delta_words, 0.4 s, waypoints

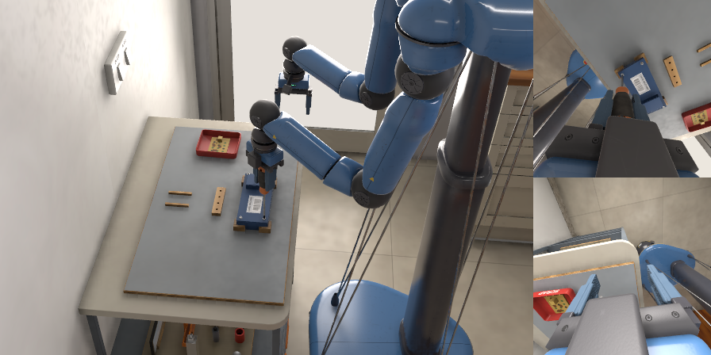R 89 1367 1845, 0 100 0, 100 0 -10, 86. L -1 1278 1398, 0 100 0, -67 0 74, 33. Base. Camera 1468, 0 67 74, 100 0 0

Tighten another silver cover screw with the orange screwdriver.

R right 0 tipaway 0 L down 2 near 2 cw 54 close 33 B499501500
